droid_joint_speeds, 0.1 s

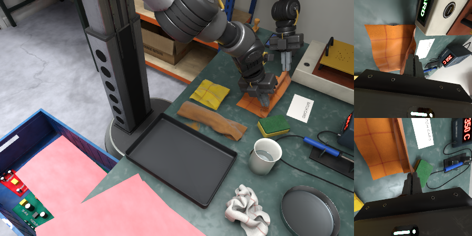R joints 58 0 -115 57 -25 -30 46, 566 15 87, 45 20 -87, 89 0 46, 2. L joints 54 35 -105 74 -13 -15 21, 567 224 95, 43 -32 -84, 89 0 46, 2. Torso joints 945. Base. Camera 637 -634 741, -35 51 -79, 83 56 0

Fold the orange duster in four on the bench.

[-0.10, 0.02, -0.08, 0.09, 0.14, -0.16, -0.03, 1.00, -0.15, 0.02, -0.03, 0.06, 0.21, -0.12, -0.12, 0.98, 0.000, 0.000, 0.000, 0.00]
